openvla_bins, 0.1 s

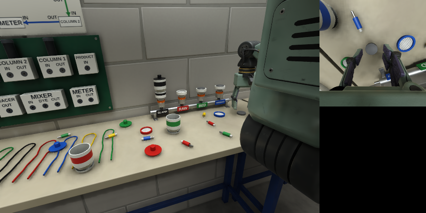R 392 -9 700, 6 93 36, -98 0 18, 54. Base. Camera 316, -7 -93 -35

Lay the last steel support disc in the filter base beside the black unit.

130 134 131 128 128 128 115 128 128 128
